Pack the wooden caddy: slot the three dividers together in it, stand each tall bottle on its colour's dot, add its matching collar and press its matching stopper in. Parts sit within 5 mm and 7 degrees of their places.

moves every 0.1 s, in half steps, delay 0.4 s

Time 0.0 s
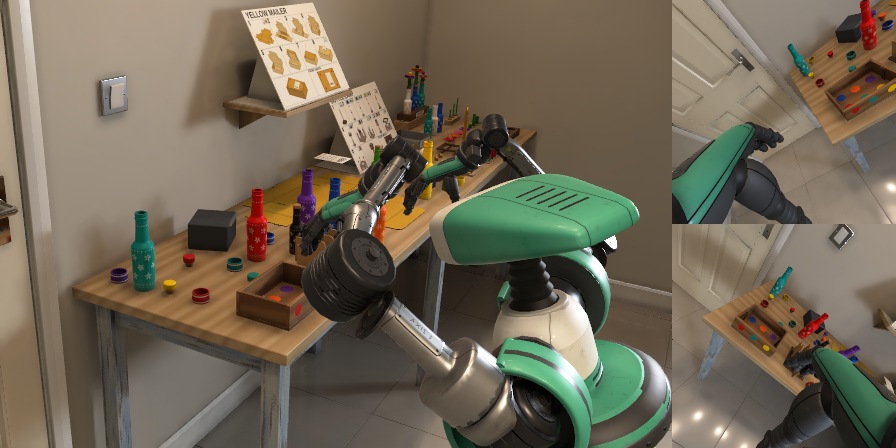C522 R562639626501600500408501539096t515488623i521606624m504606625r487607622l472604602e645649621 L511635558500600500592500461096t515512623i521394624m504394625r487393622l472396602e510603467

hold
R501494499e506494497 L501494499
R504482499e516474493 L504480499e491506508
R506466497501500501500e524450488 L506464497501500501500e489502511
R506452497e528434486 L506452497e493492513
R504442499500500503500e523428489 L503442497e500482511
R503446500e517432492 L501446499e503480511
R500454500e514440495 L500454500499500501500e506478509
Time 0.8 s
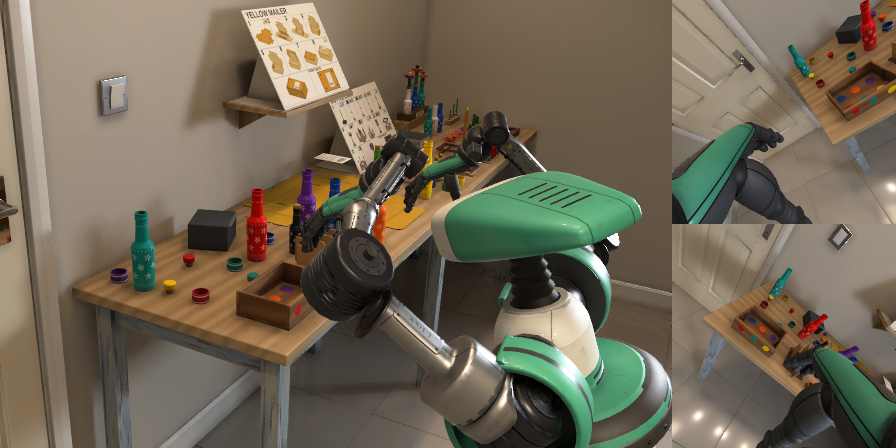C522 R563636626501600500408501539096t515488623i521606624m504606625r487607622l472604602e647644620 L511631558500600500592500461096t515512623i521394624m504394625r487393622l472396602e509604469

R497462500e514444495 L499462501e507474504
R499460499e514444495 L500462500e507472502
R500458500e514442495 L500460500e507472502
R500456500e514440495 L500458500e507472502
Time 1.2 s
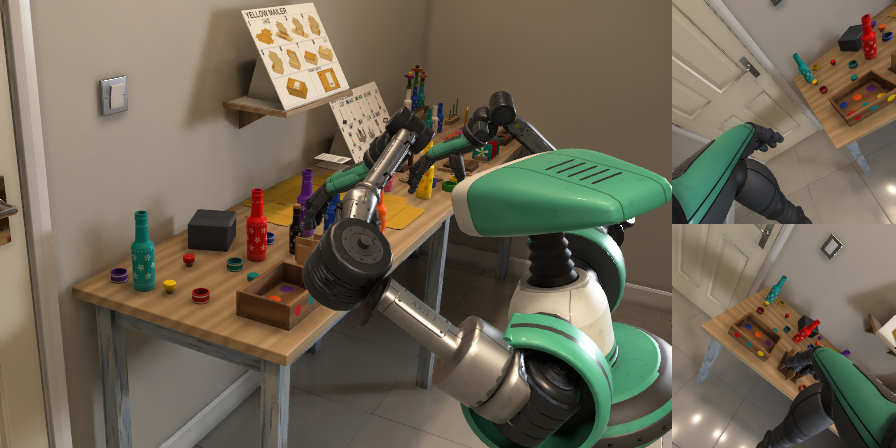C522 R564625626500600500408500539096t515488623i521606624m504606625r487607622l472604602e651630619 L512620558499600501592501461096t515512623i521394624m504394625r487393622l472396602e510599470

R500456500e514438495 L500456500e508470503
R500454500e511436494 L499454501e510470504
R499456501e510440496 L499456501e510474504
R497460500e506444497 L497460500e507478504
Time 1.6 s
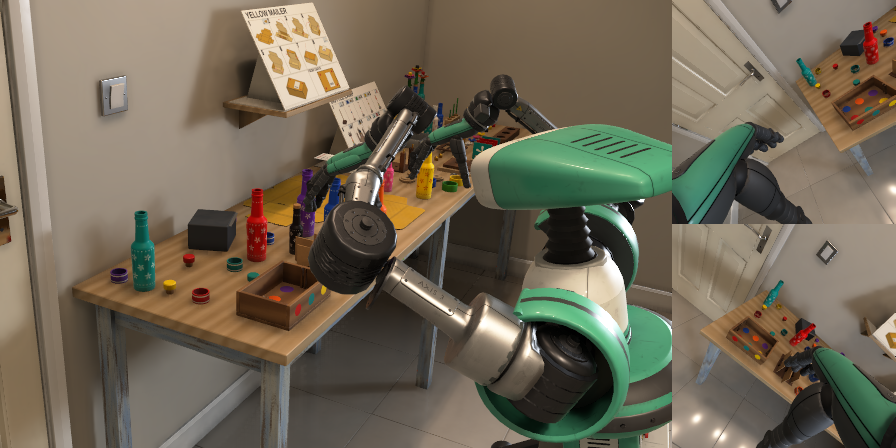C522 R563616626499600500408499539096t515488623i521606624m504606625r487607622l472604602e653619618 L512611558499600500592501461096t515512623i521394624m504394625r487393622l472396602e511593471

R497462500e509444497 L497462500e507482507
R497466500500500500500e513438493 L497468500500500497500e507486507
R499480501500500497500e514446492 L499482501e504500510
R499494501e510468493 L497496500e501514510
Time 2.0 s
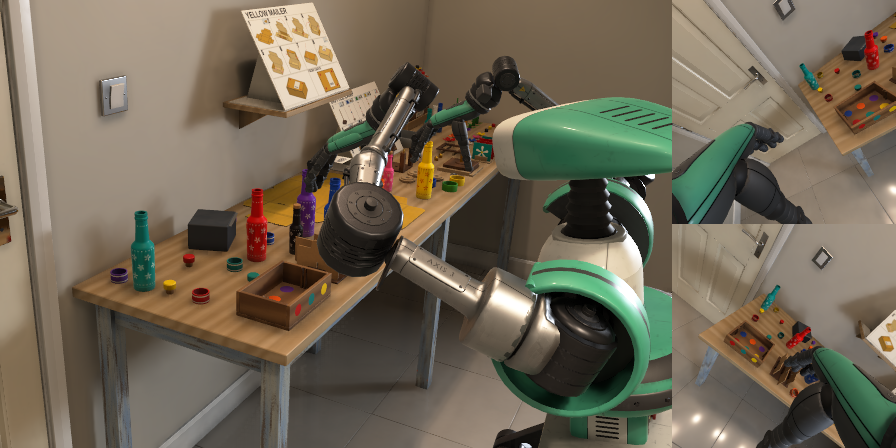C522 R563607626500600500408500539096t515488623i521606624m504606625r487607622l472604602e655607617 L512602558499600500592501461096t515512623i521394624m504394625r487393622l472396602e513588472

Le498516510
hold
hold
hold
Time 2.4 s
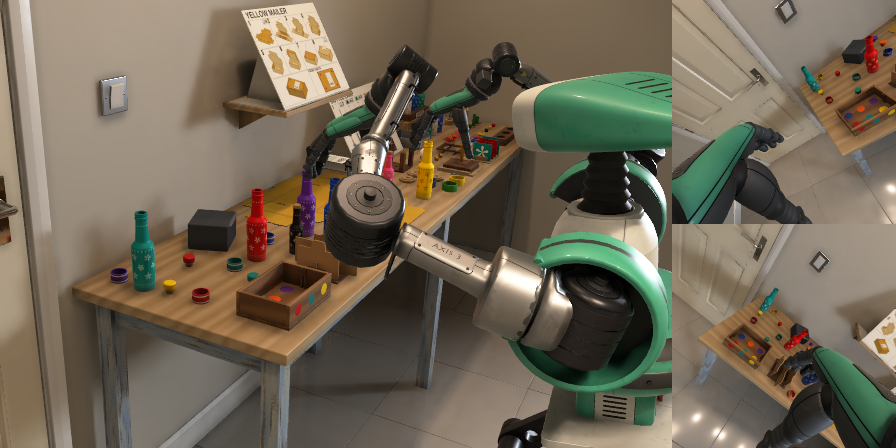C522 R563603626501600500408501539096t515488623i521606624m504606625r487607622l472604602e658597616 L511598558500600500592500461096t515512623i521394624m504394625r487393622l472396602e514587474

hold
hold
R497500497499502501500 L500498500
R494500494494502503500
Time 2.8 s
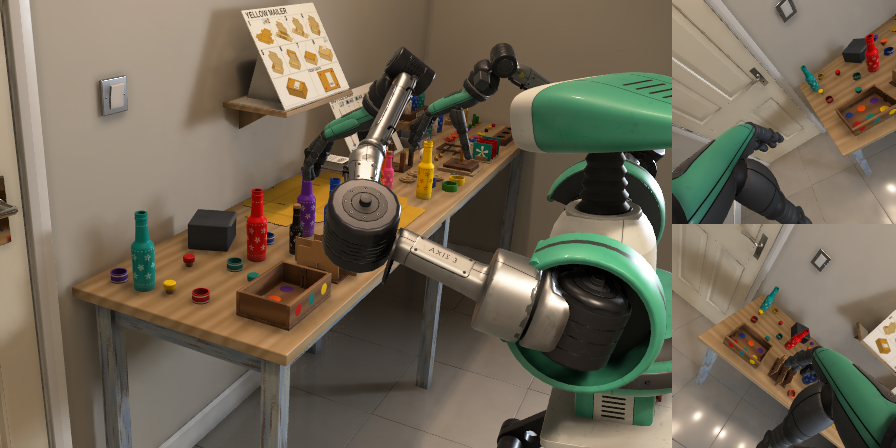C522 R562603626501600500408501539096t515488623i521606624m504606625r487607622l472604602e657597616 L511599558500600500592500461096t515512623i521394624m504394625r487393622l472396602e514588474

R492500489491504503500
R489502483486506503500e494496503
R485504479482508504500e496494501
R481504474479510504500e494494503
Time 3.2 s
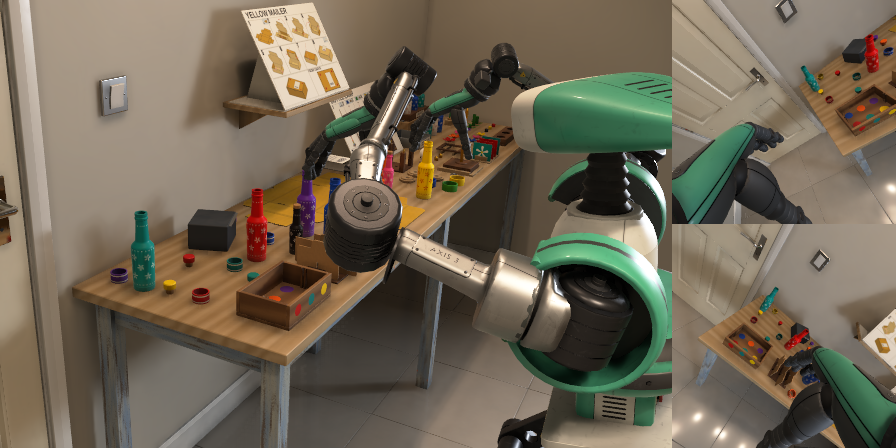C522 R562603626500600498408501539096t515488623i521606624m504606625r487607622l472604602e658597616 L511598558500600500592500461096t515512623i521394624m504394625r487393622l472396602e514588474

R479504470474512505500
R476504464472514505500
R474504461467516507500e490498504
R471504456463518505500e490496504
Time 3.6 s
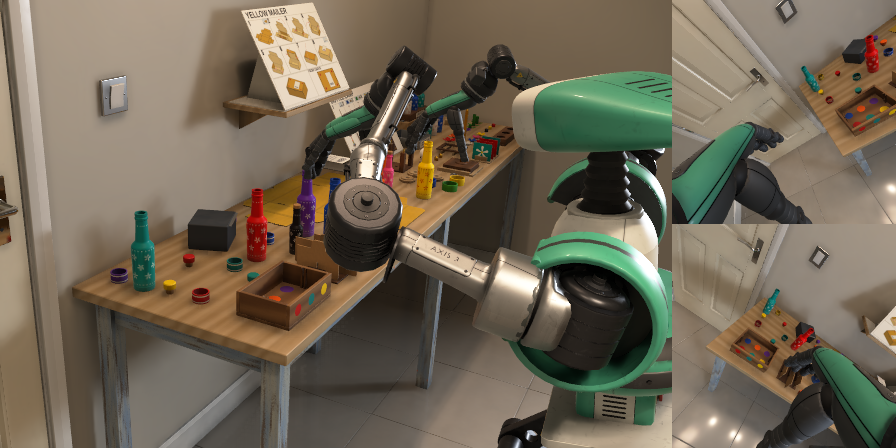C522 R559604621497599487410503544096t515488623i521606624m504606625r487607622l472604602e656596616 L511598558500600500592500461096t515512623i521394624m504394625r487393622l472396602e514588474

R471504453456520504500e490496504
R468504450452524502500e486498505
R467502449449526499500e487502507
R468500447445528498500e484504507
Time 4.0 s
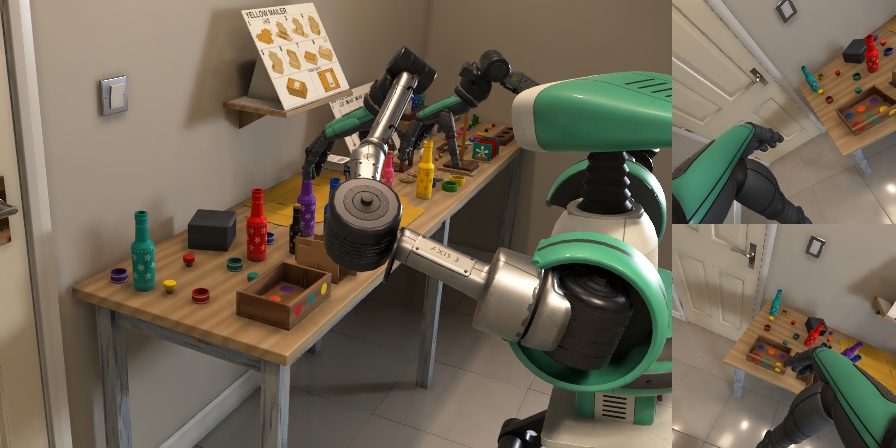C522 R553605613491594466415511552096t515488623i521606624m504606625r487607622l472604602e654596617 L511598558500600500592500461096t515512623i521394624m504394625r487393622l472396602e514588474

R468498447439530495500e484506507
R467496446436532492500e484506507
R468496447432534488500e482506507
R468494450428536483500e486506505
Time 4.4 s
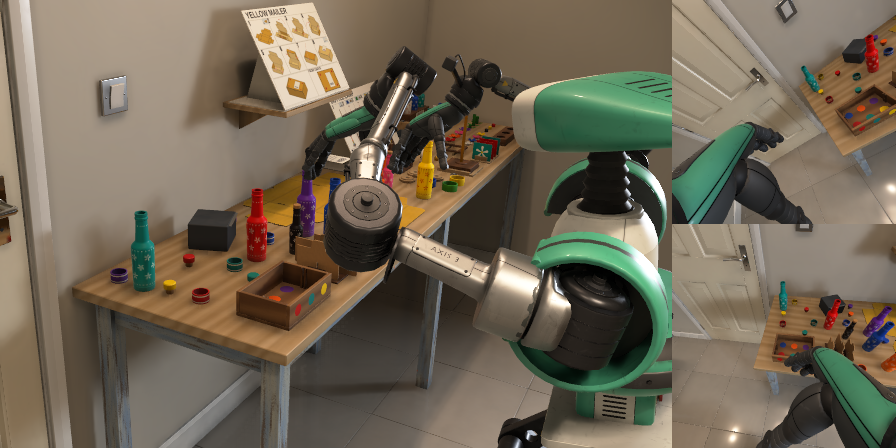C522 R546605601483577438425531559096t515488623i521606624m504606625r487607622l472604602e651596619 L511598558500600500592500461096t515512623i521394624m504394625r487393622l472396602e514588474

R470492454423538478500e487514507
R471492459420540472500e486514505
R472490463417540466500e490516504
R472494469414540461500
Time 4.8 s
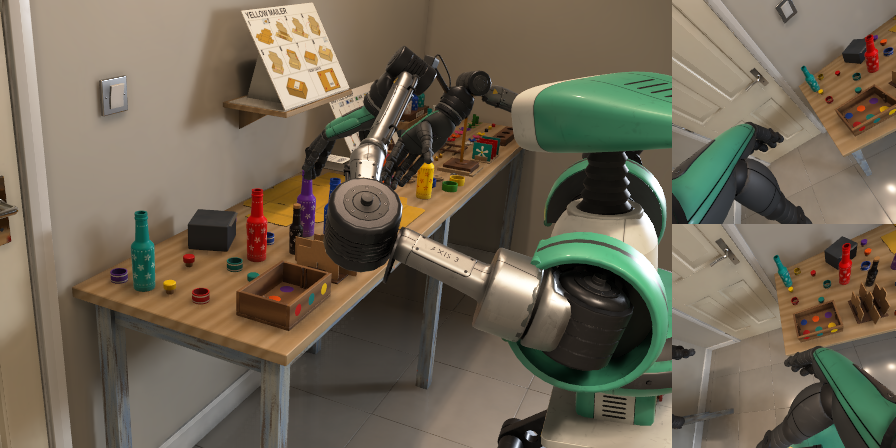C522 R539603590470544415443563553096t515488623i521606624m504606625r487607622l472604602e648598620 L511598558500600500592500461096t515512623i521394624m504394625r487393622l472396602e514588474

R473494476410540456500e491524503
R475496483409540452500e493514501
R476500490407540445500e497514500 Le501500499
R480504494405538439500e496526499
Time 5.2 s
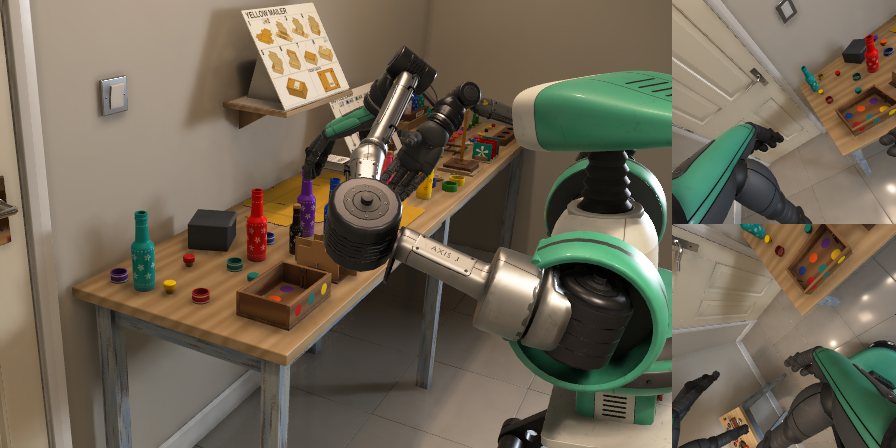C522 R533600582450503414472594519096t515488623i521606624m504606625r487607622l472604602e645602622 L511598558500600500592500461096t515512623i521394624m504394625r487393622l472396602e514588474

R482506501402536436500e499528501
R487510507399534434500e504528499
R491516511395532429500e510528496
R493516513388528428500e510528496
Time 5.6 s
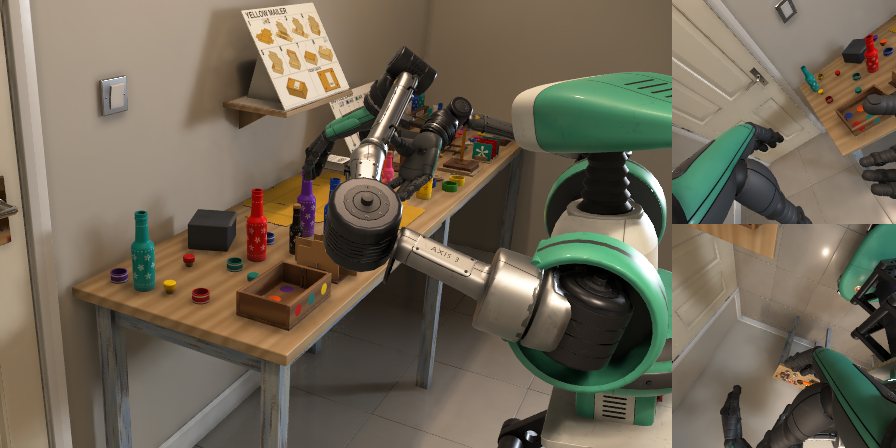C522 R527599580424478439506591459096t515488623i521606624m504606625r487607622l472604602e644606622 L511599558500600500592500461096t515512623i521394624m504394625r487393622l472396602e514588474

R488488514388522445500e511528494
R486460517403520477500e513528493
R484436521433526512500e513522493
R487434527461532526500e511518494
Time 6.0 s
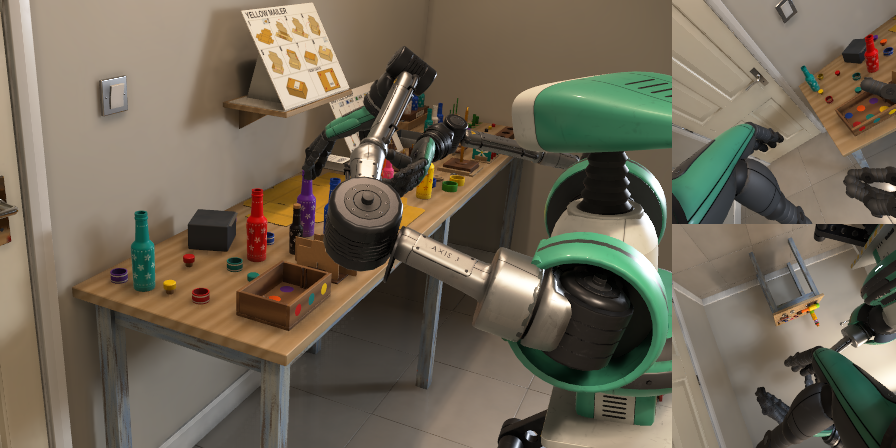C522 R523601583405488472522533408096t515488623i521606624m504606625r487607622l472604602e646611621 L511598558500600500592500461096t515512623i521394624m504394625r487393622l472396602e514588474

R488448534476538527500e511516494
R487464541484540518500e509516494
R487486541489540508500e509514494
R492504535493538498500e510516493
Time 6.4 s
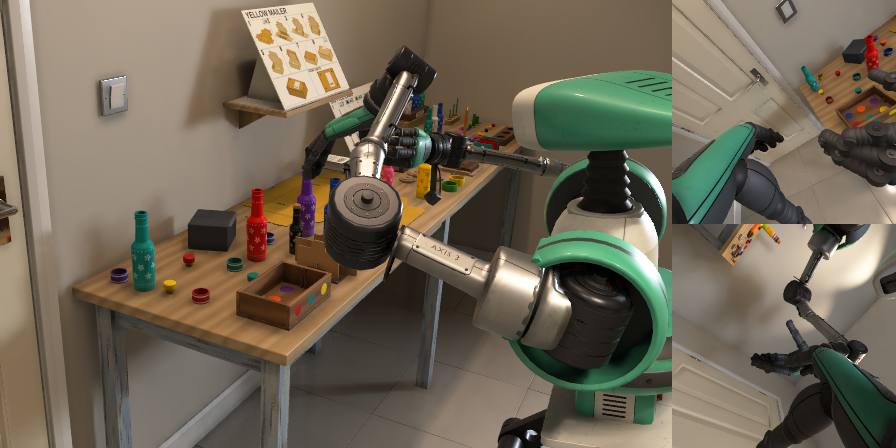C522 R520590588402482496507481402096t515488623i521606624m504606625r487607622l472604602e648615620 L511598558500600500592500461096t515512623i521394624m504394625r487393622l472396602e514588474

R495524527496534487500e510514493
R496538518497526477500e511510494
R496552513496520467500
R497558514489514455500e503508497
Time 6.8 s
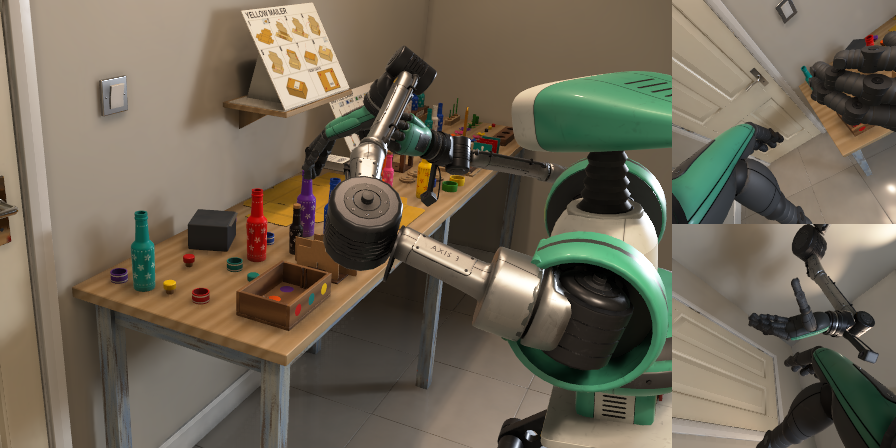C522 R518586598406476525482471406096t515488623i521606624m504606625r487607622l472604602e650617619 L511598558500600500592500461096t515512623i521394624m504394625r487393622l472396602e514588474

R501558524475510446500e497500500
R507550530463508441500e493492504
R515534536455514446500e490494504
R524528536453518446500e489494506
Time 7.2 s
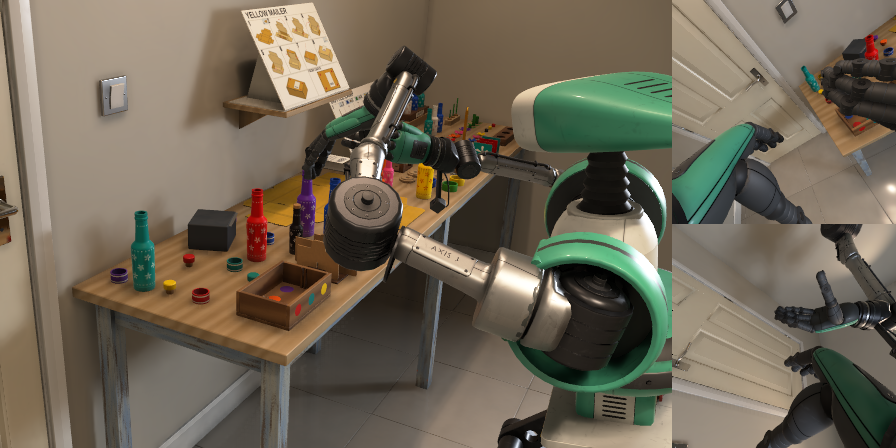C522 R517596602408497540462474411096t515488623i521606624m504606625r487607622l472604602e651620618 L511598558500600500592500461096t515512623i521394624m504394625r487393622l472396602e514588474

R531520534453522451500e489492506
R538516530454524453500e489492506
R542512523457524456500e489492506
R546504519460524458500e491488506
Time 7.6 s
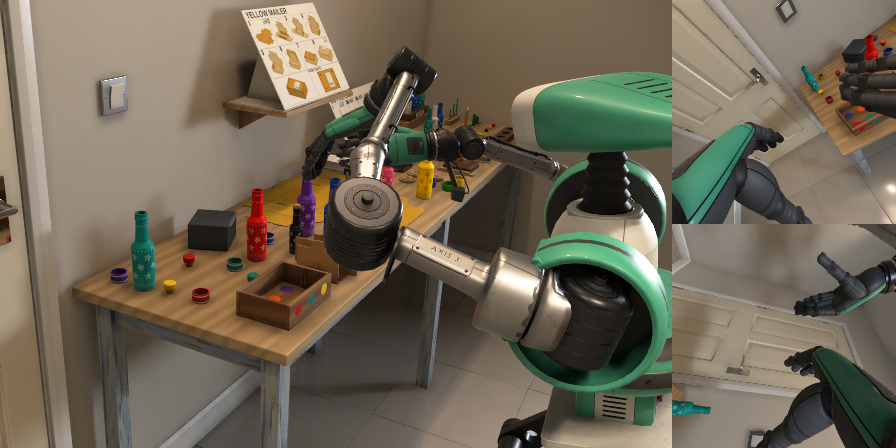C522 R519606608417538542447469421096t515488623i521606624m504606625r487607622l472604602e650619619 L511598558500600500592500461096t515512623i521394624m504394625r487393622l472396602e514588474

R551504515462524461500e493490504
R552500511465524464500e490490504
R551496506468524467500e494490503
R551496504471524467500e496490504
